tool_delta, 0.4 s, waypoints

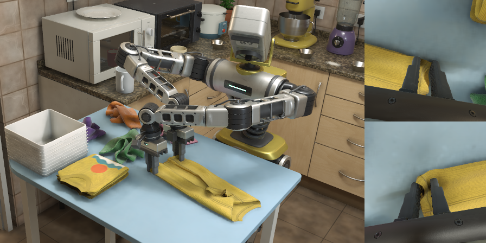R 41 891 1455, 7 99 -8, 72 -11 -69, 18. L -50 891 1362, 8 99 -7, -71 11 69, 18. Base. Camera 906, 3 46 89, 100 -6 0

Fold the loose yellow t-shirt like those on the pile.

R500503503500500500492 L500496503500500500492 B500500500
